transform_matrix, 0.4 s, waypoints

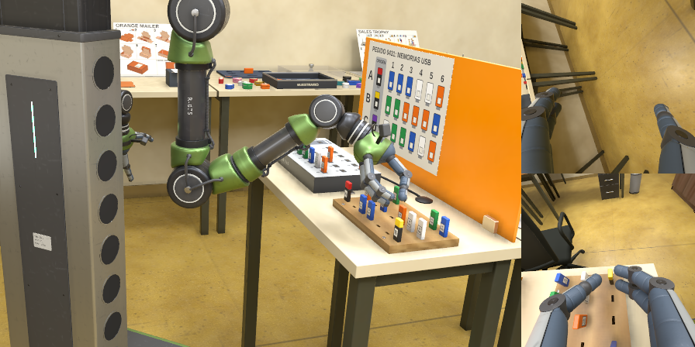R 101 -661 865, -55 -55 -63, -68 73 -4, 17, tips 0 -17 145, 12 17 146, -12 17 146. L 510 221 700, 72 0 -69, -69 0 -72, 126, tips 0 75 145, 12 -74 147, -12 -74 147. Base. Camera -1029 -807 1263, 89 34 -31, 38 -93 5
right matrix: -0.481 -0.681 -0.552 0.101 -0.404 0.731 -0.550 -0.661 0.778 -0.041 -0.627 0.865; gripper: 0.017; thumb: 0.000 -0.017 0.145; index: 0.012 0.017 0.146; middle: -0.012 0.017 0.146
left matrix: -0.001 -0.693 0.721 0.510 -1.000 -0.001 -0.002 0.221 0.002 -0.721 -0.693 0.700; gripper: 0.126; thumb: 0.000 0.075 0.145; index: 0.012 -0.074 0.147; middle: -0.012 -0.074 0.147
base: 0.000 0.000 0.000

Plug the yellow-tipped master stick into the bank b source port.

right matrix: -0.475 -0.681 -0.558 0.083 -0.388 0.731 -0.561 -0.677 0.790 -0.050 -0.611 0.818; thumb: 0.000 -0.018 0.145; middle: -0.012 0.016 0.146
